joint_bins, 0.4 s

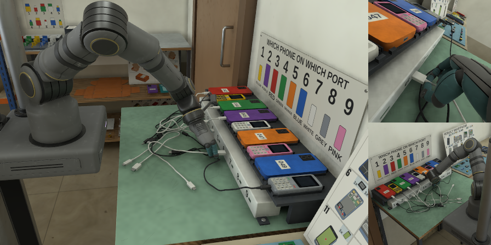R joints 45 52 55 117 77 -71 -12, 499 -78 15, 38 1 -93, 2 -100 0, 0, tips 14 32 90, 16 43 92, 6 38 53. Torso joints 565. Base. Camera 297 -776 502, 14 88 -46, 99 -15 1

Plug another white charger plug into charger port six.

128 128 128 128 128 128 128 45 126 111 133 124 150 134 128 127 135 128 128 128 128
